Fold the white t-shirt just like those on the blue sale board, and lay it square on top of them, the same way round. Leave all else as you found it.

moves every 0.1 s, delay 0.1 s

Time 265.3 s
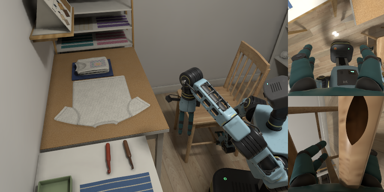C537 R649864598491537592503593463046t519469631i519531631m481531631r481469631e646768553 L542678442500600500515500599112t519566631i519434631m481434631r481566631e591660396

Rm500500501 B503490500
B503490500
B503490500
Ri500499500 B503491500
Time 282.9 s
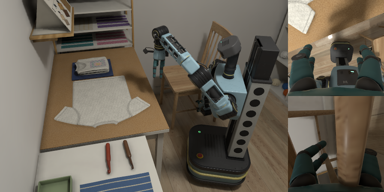C537 R625864701487538592505592462045t519469631i519531631m481530631r481469631e622769661 L518678549500600500515500599112t519566631i519434631m481434631r481566631e566660504

B503492500
B503493500
B502495500
Ri500500501 B501497500
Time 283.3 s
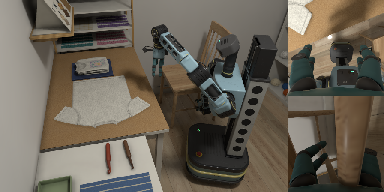C537 R624864704487538592505592462045t519469631i519531631m481530631r481469631e621768663 L517678552500600500515500599112t519566631i519434631m481434631r481566631e566660506

Rm500501501
hold
hold
R501499497500500500500
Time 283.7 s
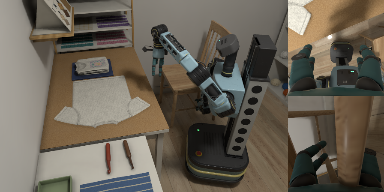C537 R624864705487538592505592462046t519469631i519531632m481531632r481469631e621769664 L517678553500600500515500599112t519566631i519434631m481434631r481566631e566660507

R501498494
R502495487
R503492480i500499499m500499499
R505489472
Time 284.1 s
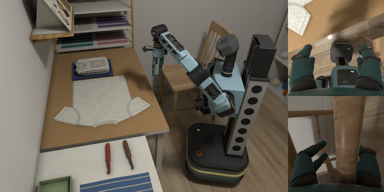C537 R624864703487538592505593462045t519469631i519531632m481531632r481469631e621768664 L517678553500600500515500599112t519566631i519434631m481434631r481566631e566660507

R506487467
R506486464
R506485462i500501500
R506485461
